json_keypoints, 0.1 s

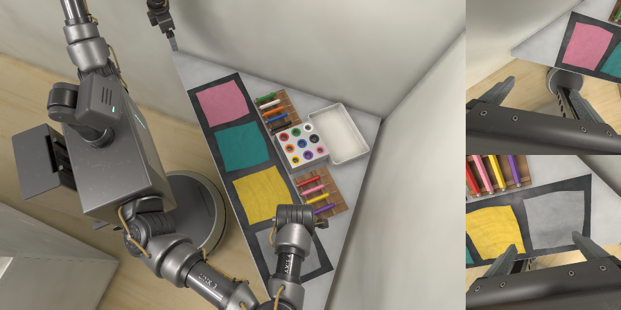R 422 -388 951, 0 0 -100, 0 -100 0, 110. L 325 398 1091, 0 0 -100, 0 -100 0, 110. Base. Camera 268 -443 1969, 9 35 -93, 92 -39 -6
{"right": {"points": [421.7, -387.7, 1071.2, 421.7, -322.7, 951.2, 421.5, -452.7, 951.2]}, "left": {"points": [325.4, 397.8, 1211.3, 325.4, 332.7, 1091.3, 325.4, 462.7, 1091.3]}, "base": [0.0, 0.0, 0.000]}

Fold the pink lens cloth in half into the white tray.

{"right": {"points": [421.7, -387.8, 1071.2, 421.6, -322.8, 951.2, 421.5, -452.8, 951.3]}, "left": {"points": [325.4, 397.8, 1211.3, 325.5, 332.8, 1091.4, 325.4, 462.8, 1091.3]}, "base": [0.0, 0.0, 0.003]}
